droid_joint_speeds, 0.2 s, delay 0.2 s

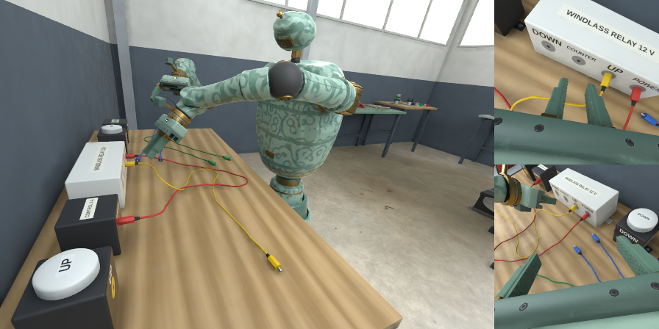R joints 47 55 -15 121 -126 85 -27, 531 -232 213, 58 58 -57, 71 -70 1, 110. L joints 110 8 -113 79 -142 72 69, 671 25 104, 69 2 -72, 4 -100 1, 26. Torso joints 279. Base. Camera 821 693 369, -56 -72 -40, -81 58 10

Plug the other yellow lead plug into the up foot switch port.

[0.00, 0.00, 0.00, 0.00, 0.00, 0.00, 0.00, 0.00, 0.12, 0.29, -0.15, 0.36, -0.10, 0.52, 0.42, 0.76, 0.000, 0.000, 0.000, 0.00]
